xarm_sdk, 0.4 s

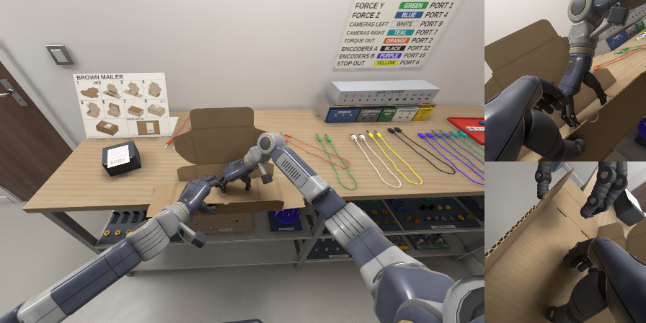R 559 -23 897, 8 1 -100, 0 100 1, 72, tips 15 4 124, 20 91 125, 4 91 125, -12 91 121, -27 89 109. L 480 46 964, 45 -40 -80, -74 33 -58, 57, tips 18 -10 125, 21 -82 125, 4 -82 125, -12 -83 122, -28 -85 109. Base. Head -5 44. Camera 110 -7 1470, 72 -6 -69, -9 -100 0
right.set_servo_cartesian([558.6, -22.5, 897.1, 179.7, 4.4, 179.9])
right.set_gripper_position(635)
right.move_thumb(14.8, 3.9, 124.5)
right.move_index(20.3, 90.7, 125.3)
right.move_middle(4.2, 90.6, 125.3)
right.move_ring(-12.3, 90.6, 121.4)
right.move_little(-26.7, 89.0, 109.2)
left.set_servo_cartesian([480.5, 46.0, 963.5, -143.9, -8.5, -120.3])
left.set_gripper_position(508)
left.move_thumb(18.4, -9.9, 124.7)
left.move_index(20.8, -82.5, 125.1)
left.move_middle(3.9, -82.0, 125.3)
left.move_ring(-12.4, -82.9, 121.6)
left.move_little(-27.5, -85.0, 109.4)
base.move(0.0, 0.0, 0.0)
head.move(-5.1, 44.0)

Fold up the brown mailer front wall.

right.set_servo_cartesian([557.0, -24.0, 881.7, 180.0, 3.9, 180.1])
right.set_gripper_position(639)
right.move_thumb(14.9, 3.6, 124.6)
right.move_index(21.6, 91.9, 125.6)
right.move_middle(3.8, 90.2, 125.6)
right.move_ring(-12.2, 91.0, 121.3)
right.move_little(-28.1, 92.2, 108.2)
left.set_servo_cartesian([525.4, 62.4, 947.4, -143.8, -8.0, -116.0])
left.set_gripper_position(347)
left.move_thumb(10.2, -16.9, 123.6)
left.move_index(20.7, -82.1, 125.1)
left.move_middle(4.0, -81.3, 125.3)
left.move_ring(-12.4, -82.8, 121.6)
base.move(0.2, 0.0, 0.0)
